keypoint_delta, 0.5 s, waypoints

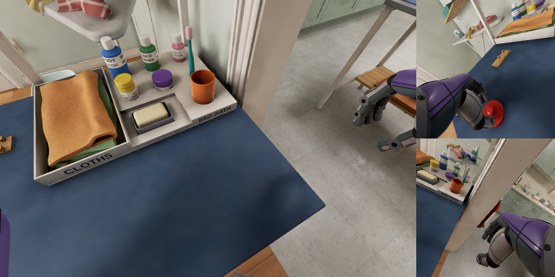R 264 233 173, 0 100 0, -22 0 98, 34, tips 15 22 124, 21 71 126, 4 71 125, -12 72 122. L -619 314 3, 0 100 0, 5 0 -100, 36, tips 15 -21 124, 24 -72 125, 6 -72 125, -10 -40 66. Base. Head 8 56. Camera 355, 0 83 56, 100 0 0

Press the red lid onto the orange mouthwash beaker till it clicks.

Rt500499500i500500500m500500500r500500500 L499514499500501496499501505t500500500i500500500m500500500r500501500 B500500500 E500499
